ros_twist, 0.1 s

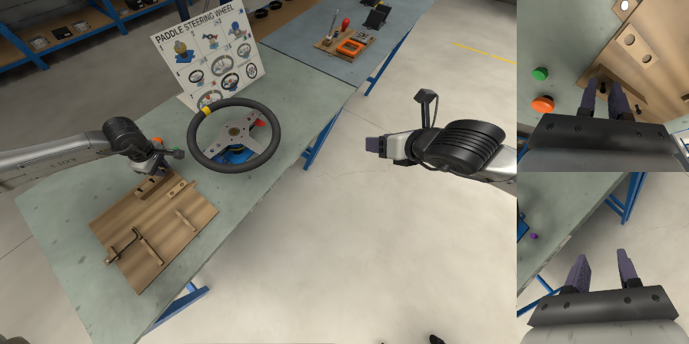R 507 -330 183, 63 13 -76, 20 -98 0, 44. L 495 327 52, 0 0 -100, -98 19 0, 22. Base. Head 0 63. Camera 223 0 563, 45 0 -89, 0 -100 0

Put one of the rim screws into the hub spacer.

right_twist: {linear: {x: 0.000, y: 0.000, z: 0.000}, angular: {x: 0.00, y: 0.00, z: 0.00}}
right_gripper: {position: 0.044}
left_twist: {linear: {x: 0.000, y: -0.001, z: 0.004}, angular: {x: 0.00, y: 0.00, z: 0.00}}
left_gripper: {position: 0.000}
cmd_vel: {linear: {x: 0.000, y: 0.000}, angular: {z: 0.00}}
head: {pan: 0.00, tilt: 0.00}
